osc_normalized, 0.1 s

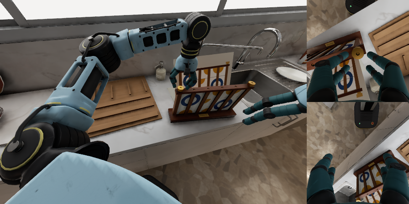R 380 -158 1253, 0 0 -100, 0 100 0, 112, tips 19 -66 131, 19 66 131, -19 66 131, -19 -66 131. L 517 131 1171, 0 0 -100, -32 95 0, 41, tips 19 28 131, 19 -29 131, -19 -28 131, -19 28 131. Base. Head 32 49. Camera 121 41 1480, 56 35 -75, 52 -85 0

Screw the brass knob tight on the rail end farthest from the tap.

[0.000, 0.000, 0.000, 0.000, 0.000, 0.000, -1.00, 0.000, 0.000, 0.000, 0.000, 0.000, 0.000, 0.000, 0.000, 0.000, 0.000, 0.000, 0.000, -0.018, 0.016, 0.002, 0.001, -0.001, 0.333, 0.27, 0.000, 0.000, 0.000, 0.000, 0.000, 0.000, 0.000, 0.000, 0.000, 0.000, 0.000, 0.000, 0.000, 0.000, 0.000, 0.000, 0.000]
